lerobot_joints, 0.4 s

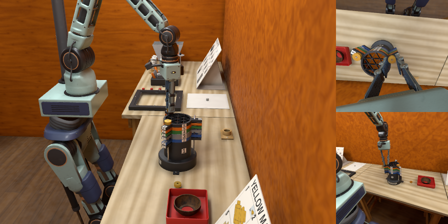R joints 15 16 2 120 -1 44 148, 419 -91 223, 0 0 -100, -33 95 0, 25. Torso joints 418. Base. Camera 505 -1315 718, -7 92 -39, 100 7 -1
{"j1.pos": 14.8, "j2.pos": 15.7, "j3.pos": 1.8, "j4.pos": 120.0, "j5.pos": -0.6, "j6.pos": 44.2, "j7.pos": 148.3, "grip.pos": 18, "t1.pos": 418.1, "forward.pos": 0.0, "left.pos": 0.0, "turn_left.pos": 0.0}

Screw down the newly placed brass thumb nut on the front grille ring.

{"j1.pos": 13.4, "j2.pos": 15.6, "j3.pos": 0.3, "j4.pos": 120.0, "j5.pos": 0.0, "j6.pos": 44.4, "j7.pos": 170.5, "grip.pos": 11, "t1.pos": 417.6, "forward.pos": 0.0, "left.pos": 0.0, "turn_left.pos": 0.0}
